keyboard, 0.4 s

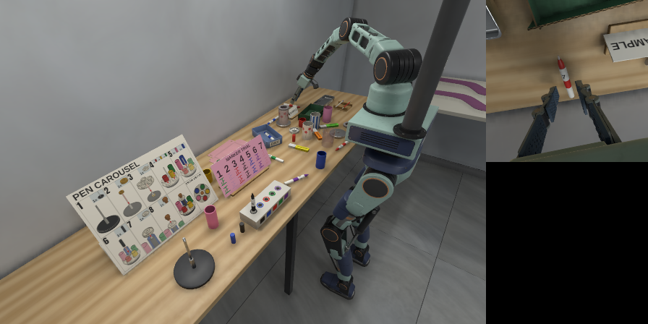R 284 676 1560, -37 89 25, -56 0 -83, 37. Base. Camera 1491, -5 60 80, 100 8 0

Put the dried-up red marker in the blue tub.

> a8 f25 w3
